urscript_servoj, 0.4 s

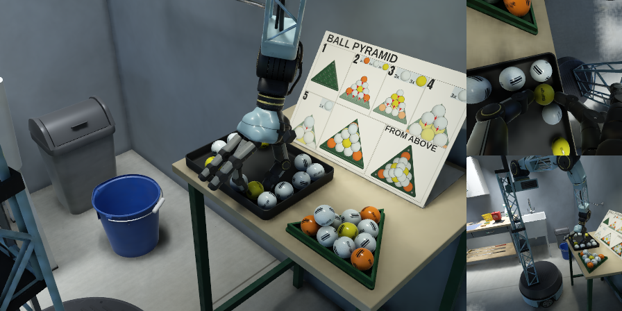R joints 61 91 27 95 -85 46 -124, 399 -333 42, -36 -3 -93, -82 48 30, 36, tips 0 -31 176, 30 120 161, 0 29 178, -30 117 164. Torso joints 919. Camera -353 -852 736, 66 51 -56, 59 -80 -3
servoj([1.0712, 1.5843, 0.4694, 1.6623, -1.4772, 0.8032, -2.1646])
rq_move(195)
set_thumb([0.000, -0.031, 0.176])
set_index([0.030, 0.120, 0.161])
set_middle([0.000, 0.029, 0.178])
set_ring([-0.030, 0.117, 0.164])
set_torso([0.919])

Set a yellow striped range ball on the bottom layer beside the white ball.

servoj([1.0981, 1.5151, 0.4883, 1.7299, -1.4611, 0.8150, -2.1641])
rq_move(220)
set_thumb([0.000, -0.023, 0.174])
set_index([0.030, 0.107, 0.170])
set_middle([0.000, 0.017, 0.175])
set_ring([-0.030, 0.110, 0.169])
